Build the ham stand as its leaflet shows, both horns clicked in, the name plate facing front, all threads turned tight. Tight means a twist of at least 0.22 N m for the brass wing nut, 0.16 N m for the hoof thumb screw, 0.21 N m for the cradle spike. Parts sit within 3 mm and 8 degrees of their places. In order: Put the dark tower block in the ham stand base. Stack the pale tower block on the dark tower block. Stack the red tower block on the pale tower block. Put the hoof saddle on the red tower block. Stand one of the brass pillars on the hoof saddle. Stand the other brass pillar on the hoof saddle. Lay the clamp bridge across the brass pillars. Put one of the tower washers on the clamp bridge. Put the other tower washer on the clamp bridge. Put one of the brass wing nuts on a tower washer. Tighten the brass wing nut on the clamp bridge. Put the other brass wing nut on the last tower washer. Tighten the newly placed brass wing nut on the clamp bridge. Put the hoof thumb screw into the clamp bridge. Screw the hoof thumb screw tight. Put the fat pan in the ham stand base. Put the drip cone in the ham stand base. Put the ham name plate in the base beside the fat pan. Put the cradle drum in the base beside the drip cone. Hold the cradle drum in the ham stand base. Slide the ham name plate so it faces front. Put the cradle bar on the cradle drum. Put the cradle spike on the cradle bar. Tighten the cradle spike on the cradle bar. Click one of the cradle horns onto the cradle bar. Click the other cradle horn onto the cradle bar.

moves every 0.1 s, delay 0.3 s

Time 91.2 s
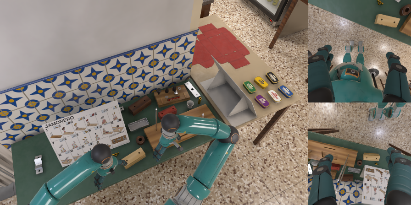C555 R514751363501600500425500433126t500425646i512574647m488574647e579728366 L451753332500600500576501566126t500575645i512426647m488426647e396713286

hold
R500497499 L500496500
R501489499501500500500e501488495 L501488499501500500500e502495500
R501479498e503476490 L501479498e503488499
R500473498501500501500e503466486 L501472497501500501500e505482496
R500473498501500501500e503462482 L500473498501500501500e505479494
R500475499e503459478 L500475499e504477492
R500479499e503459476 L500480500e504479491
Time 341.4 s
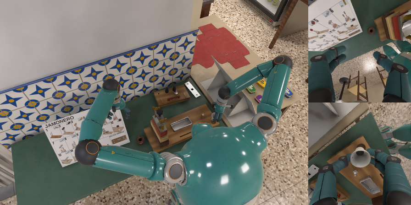C555 R594808439500600498490498401033t500475645i512524647m488526646e653703447 L454746405500600500599500489066t500542645i512459647m488458647e442685331

R502509500496499507500
R501509500497499506500
R501507501
R500506500
R500505500
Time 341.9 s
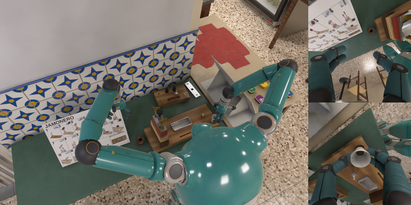C555 R595812438488599490492489401033t500475645i512524647m488526646e660706444 L454746405500600500599500489066t500542645i512459647m488458647e442685331

R500503500
R502502501
R503501501500500499500
R500501499502500494500
R496502498505500489500
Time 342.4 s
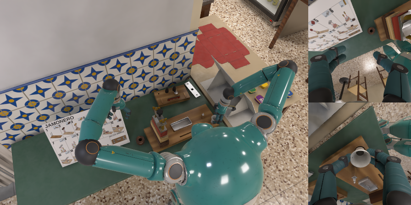C555 R595815439486598490493489401033t500475645i512524647m488526646e661708445 L454746405500600500599500489066t500542645i512459647m488458647e442685331

R494503498505500489500
R494502498504500491500e473498513
R497501499e483498507
hold
hold
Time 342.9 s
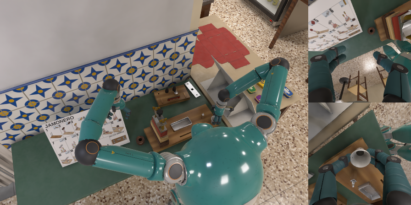C555 R594816438501600496492496400033t500475645i512524647m488526646e650708450 L454747405500600499599500489066t500542645i512459647m488458647e442686331

hold
R500504500
R500507500t500506499i500496499m500495499
R500505500t500502500i500499500m500498500
Rt500499500i500501500m500501500
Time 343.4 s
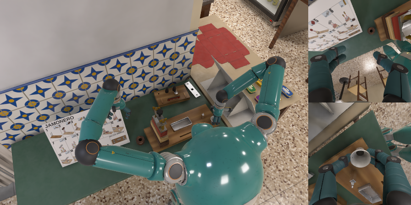C555 R594816438502600497492497400033t500475645i512524647m488526646e648708451 L454746405500600500599500489066t500542645i512459647m488458647e442686331

Rt500497500i500504500m500502500
Rt500496500i500505500m500504500
Rt500495500i500506500m500505500
Rt500491500i500509500m500507500
Ri500507500
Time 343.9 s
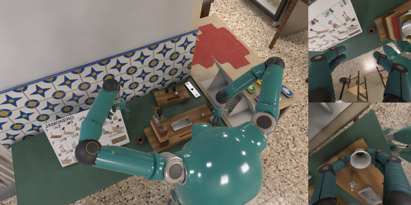C555 R594818438502600497492497400036t500473646i512526646m488528646e648709451 L454746405500600500599500489066t500542645i512459647m488458647e442686331

hold
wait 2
R500499500
R500498500
R500498500
hold
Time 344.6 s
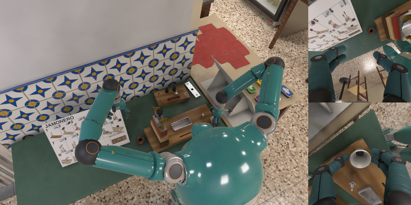C555 R594818438502600497492497400053t500464646i512535646m488535646e648709451 L454746405500600500599500489066t500542645i512459647m488458647e442686331

hold
R500488500
R498475501
R488466508500499500500
R477466517500497500500t500504500i500496500m500496500e488479497
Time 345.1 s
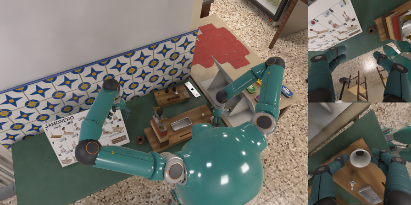C555 R594817438502600496492497400053t500464646i512535646m488535646e649708450 L454747405500600500599500489066t500542645i512459647m488458647e442686331

R463475527500494500500t500512500i500488500m500488500e472485505
R454488534499491500500t500512500e461496512
R450497538499490501500t500505500i500496500m500496500e456506515
R449498539500489501500t500507498i500495499m500495499
R449498538500488501500t500503500i500497500m500497500
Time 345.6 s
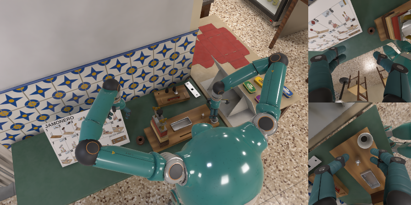C555 R585802445502600497496497400047t500468646i512531647m488531647e645700449 L454746405500600500599500489066t500542645i512459647m488458647e442685331

R449498538500488501500t500508498i500494499m500494499
R450499538500489501500t500515495i500488497m500488497 L500500500
R451500537500490501500t500502500i500498500m500498500
R454504535500491501500t500495502i500502501m500502501
R459508532501493501500i500505502m500505502
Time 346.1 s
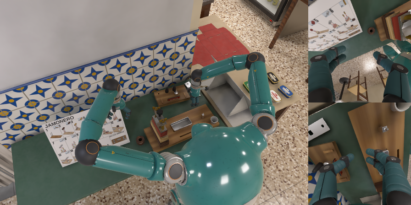C555 R558802465502600495517495402026t500479645i512522646m488522646e621706456 L454746405500600500599500489066t500542645i512459647m488458647e442685331

R471513523501496501500
R484515513
R494511507
hold
R501500501501500500500
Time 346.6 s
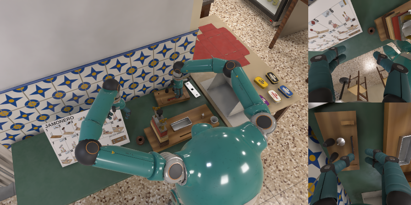C555 R535805481502600494531494405025t500478645i512521646m488521646e598719455 L454746405500600500599500489066t500542645i512459647m488458647e442685331

R501500500
hold
hold
R500508503
R500516506
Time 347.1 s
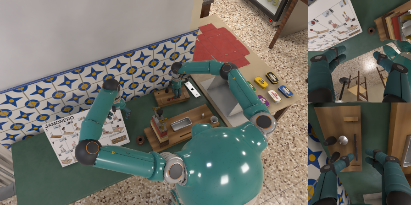C555 R533808483502600495531495405026t500478645i512521647m488521646e595722455 L454746405500600500599500489066t500542645i512459647m488458647e442685331

R500524506
R500526506500501500500
R500525503
R500518501
R500510500501500500500
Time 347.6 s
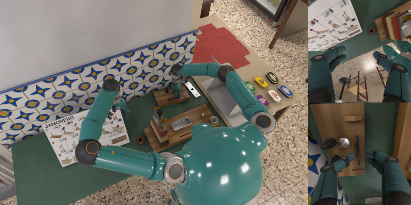C555 R533815485502600495531494405026t500478645i512521647m488521647e594727455 L454746405500600500599500489066t500542645i512459647m488458647e442685331

hold
hold
Rt500504500i500496500m500496500
Rt500505500i500495500m500495500
Rt500505500i500495500
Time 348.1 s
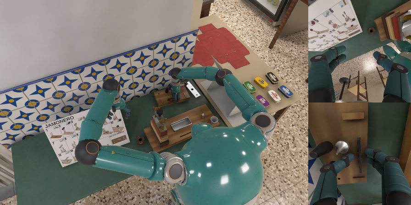C555 R533822485502600495530495405026t500478645i512521647m488521647e592732454 L454746405500600500599500489066t500542645i512459647m488458647e442685331

Rt500505500i500495500m500495500
Rt500505500i500495500m500495500
Rt500505500i500495500m500495500
Rt500505500i500495500m500495500
Rt500505500i500495500m500495500
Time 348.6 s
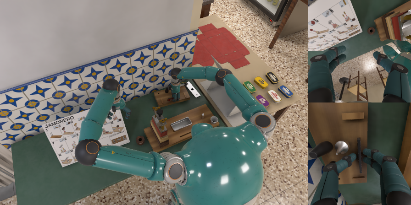C555 R533822485502600495530495405014t500484646i512515647m488515647e592732454 L454746405500600500599500489066t500542645i512459647m488458647e442685331

Rt500505500i500495500m500495500
Rt500501500i500497500m500495500
Rt500509496i500493497m500493497
Rt500518490i500486493m500487493
Rt500525485i500481490m500482490
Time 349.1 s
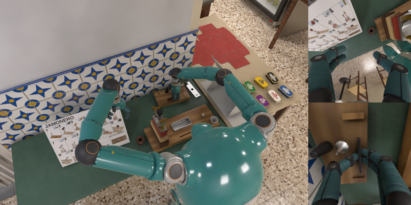C555 R533822485502600495530495405003t500489646i512510647m488510647e592732454 L454746405500600500599500489066t500542645i512459647m488458647e442685331

hold
Rt500524486m500482491
hold
hold
R500490500
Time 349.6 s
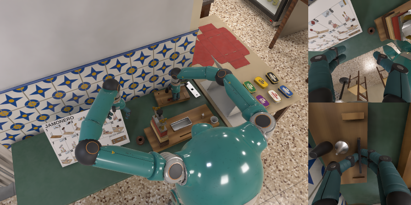C555 R533822485502600495530495405000t500491645i512508646m488508646e592732454 L454746405500600500599500489066t500542645i512459647m488458647e442685331

R500480500
R500473500
R500473498
R501475491
R504478481500499500500e512475502
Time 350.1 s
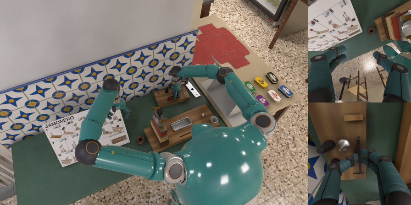C555 R533816485502600495530495405000t500491645i512508646m488508646e593730454 L454746405500600500599500489066t500542645i512459647m488458647e442685331

R508485465499498500500e517472502
R511492451499498500500
R512499442499497499500
R512499440499497499500
R513500439499496499500
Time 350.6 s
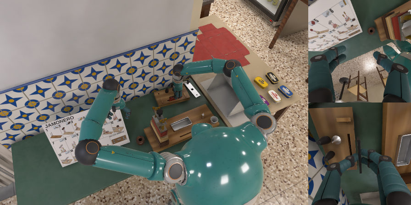C555 R536805474502600495532495405000t500491645i512508646m488508646e599717455 L454746405500600500599500489066t500542645i512459647m488458647e442685331

R513500440499496500500
R512501441499496500500
R512502441498497499500
R511502444499497499500
R511504449e484492494
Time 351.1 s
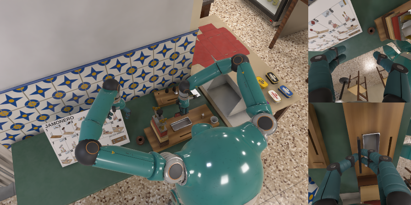C555 R544805439502600495539495408000t500491645i512508646m488508646e604705454 L454746405500600500599500489066t500542645i512459647m488458647e442685331

R508507462499498500500e485496495
R505508477
R502505489
hold
R500500500
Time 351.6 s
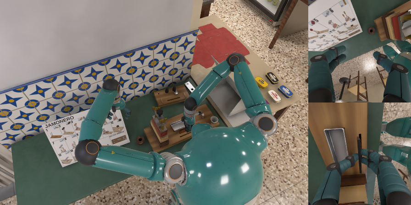C555 R549807416503600494542494410000t500491645i512508646m488508646e597703452 L454746405500600500599500489066t500542645i512459647m488458647e442685331

hold
hold
R498504501499501501500
R497507502499501503500
R498509502499500504500
R499509501499500503500
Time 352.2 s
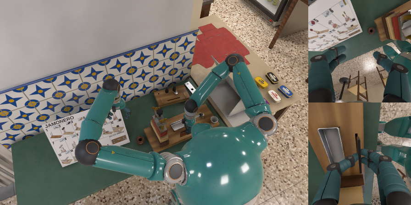C555 R549808415503600494542493410000t500491645i512508646m488508646e597703452 L454746405500600500599500489066t500542645i512459647m488458647e442685331

R500508500
R500507500
R500505500
R500503500
R502502501t500523487i500481490m500481490
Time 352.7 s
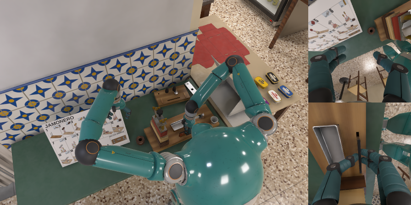C555 R548813416498600492542493409000t500491645i512508646m488508646e598708453 L454746405500600500599500489066t500542645i512459647m488458647e442685331

R503501502
R501501501501500499500
R499502499502500497500
R497503499502500496500
R497503499501500497500
